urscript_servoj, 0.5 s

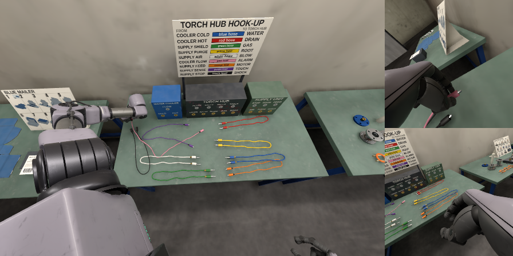R joints 0 42 123 76 -74 28, 421 -243 278, -29 63 -72, 95 27 -14, 22, tips 15 29 124, 22 66 125, 5 66 125, -11 40 66, -27 38 60. L joints -36 60 84 42 -83 159, 111 703 67, 2 6 -100, 91 -42 -1, 8, tips 15 -35 124, 21 -58 125, 5 -58 125, -12 -43 55, -28 -40 51. Torso joints 632. Base. Head 58 62. Camera 194 55 876, 25 40 -88, 85 -53 0
servoj([-0.0027, 0.7341, 2.1387, 1.3338, -1.2993, 0.4800]) # right
rq_move(196) # right
set_thumb([0.015, 0.029, 0.124]) # right
set_index([0.022, 0.066, 0.125]) # right
set_middle([0.005, 0.066, 0.125]) # right
set_ring([-0.011, 0.040, 0.066]) # right
set_little([-0.027, 0.038, 0.060]) # right
servoj([-0.6312, 1.0424, 1.4673, 0.7392, -1.4565, 2.7684]) # left
rq_move(233) # left
set_thumb([0.015, -0.035, 0.124]) # left
set_index([0.021, -0.058, 0.125]) # left
set_middle([0.005, -0.058, 0.125]) # left
set_ring([-0.012, -0.043, 0.055]) # left
set_little([-0.028, -0.040, 0.051]) # left
set_torso([0.632])
set_base([0.000, 0.000, 0.0000])
set_head([1.0115, 1.0828])

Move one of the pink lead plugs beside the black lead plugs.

set_thumb([0.015, 0.028, 0.124]) # right
set_middle([0.005, 0.065, 0.125]) # right
set_ring([-0.011, 0.040, 0.065]) # right
set_little([-0.027, 0.038, 0.059]) # right
servoj([-0.1450, 0.8218, 0.8132, 0.5012, -1.3756, 2.4411]) # left
rq_move(255) # left
set_thumb([0.016, -0.049, 0.120]) # left
set_index([0.020, -0.051, 0.123]) # left
set_middle([0.005, -0.051, 0.122]) # left
set_ring([-0.012, -0.042, 0.056]) # left
set_little([-0.027, -0.040, 0.051]) # left
